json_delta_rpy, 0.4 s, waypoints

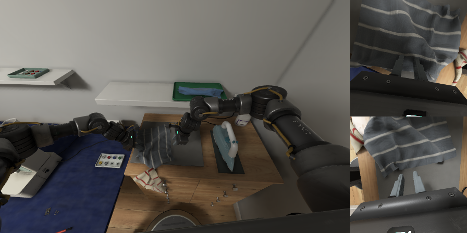R 507 -38 943, 15 34 -93, 99 3 17, 24. L 527 166 889, 7 -50 -86, -99 -13 0, 26. Base. Head -5 45. Camera 131 -7 1524, 70 -6 -71, -9 -100 0

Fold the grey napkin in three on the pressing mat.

{"right": {"position": {"x": 56.8, "y": 5.1, "z": 4.1}, "rotation": {"roll": 0.7, "pitch": -4.1, "yaw": 3.6}}, "left": {"position": {"x": -0.1, "y": 0.6, "z": -1.3}, "rotation": {"roll": 0.2, "pitch": 0.0, "yaw": 0.0}}, "base": {"forward": 0.1, "left": 0.0, "turn_left": 0.0}}
